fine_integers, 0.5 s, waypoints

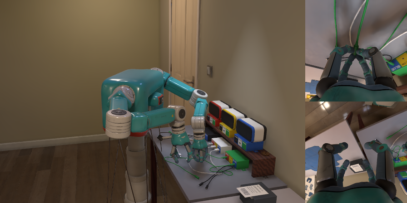R 348 -332 215, 16 2 -99, 62 78 12, 55, tips 0 -34 123, 34 0 123, 0 34 123, -34 0 123. L 393 -47 70, 10 -4 -99, -27 96 -6, 7, tips 0 9 120, 13 0 122, 0 -11 122, -7 0 121. Base. Camera 570 -1514 816, -28 92 -27, 96 29 -1
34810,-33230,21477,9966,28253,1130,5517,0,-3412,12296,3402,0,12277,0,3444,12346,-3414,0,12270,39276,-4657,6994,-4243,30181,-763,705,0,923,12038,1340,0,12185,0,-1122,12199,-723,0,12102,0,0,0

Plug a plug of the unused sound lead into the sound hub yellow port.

34822,-33208,21506,9963,28249,1123,5516,0,-3501,12288,3369,0,12270,0,3466,12339,-3439,0,12273,42038,3112,8098,-12654,27197,-300,0,0,-1176,10521,-2150,0,9384,0,2336,9212,2349,0,9295,-1,0,1
